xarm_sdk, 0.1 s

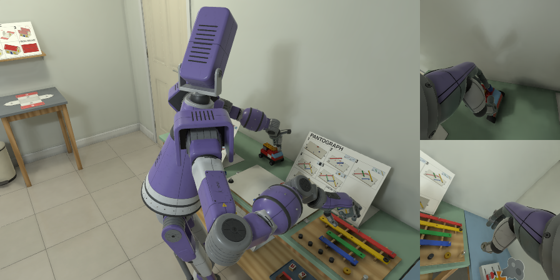R 457 -317 290, 40 -9 -91, 92 4 40, 42, tips 15 18 124, 24 75 125, 6 76 125, -10 40 66. L 517 465 84, 18 -8 -98, -33 -94 2, 11, tips 17 -28 107, 17 -65 108, 7 -43 74, -10 -40 66. Base. Camera -37 -983 981, 9 87 -48, 99 -11 -1
right.set_servo_cartesian([456.9, -317.1, 290.4, 156.4, 5.7, 89.9])
right.set_gripper_position(374)
right.move_thumb(15.1, 18.0, 124.0)
right.move_index(23.9, 75.0, 125.4)
right.move_middle(6.2, 75.6, 124.9)
right.move_ring(-9.8, 40.3, 66.1)
left.set_servo_cartesian([517.5, 464.8, 83.8, 178.8, -11.2, -19.3])
left.set_gripper_position(99)
left.move_thumb(16.8, -28.0, 106.7)
left.move_index(17.4, -65.2, 107.9)
left.move_middle(6.5, -43.3, 74.1)
left.move_ring(-9.9, -39.9, 66.0)
base.move(0.0, 0.0, 0.0)

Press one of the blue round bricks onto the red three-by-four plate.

right.set_servo_cartesian([457.5, -316.7, 290.7, 156.4, 5.8, 89.9])
right.set_gripper_position(371)
right.move_thumb(14.6, 17.6, 124.0)
right.move_index(24.3, 74.8, 125.4)
right.move_ring(-9.7, 40.3, 66.2)
left.set_servo_cartesian([517.5, 464.5, 86.3, 178.4, -11.1, -19.2])
left.set_gripper_position(114)
left.move_thumb(16.9, -27.4, 106.7)
left.move_index(15.9, -68.2, 110.3)
left.move_middle(6.5, -43.3, 74.3)
left.move_ring(-9.9, -40.5, 65.4)
base.move(0.0, 0.2, 0.0)
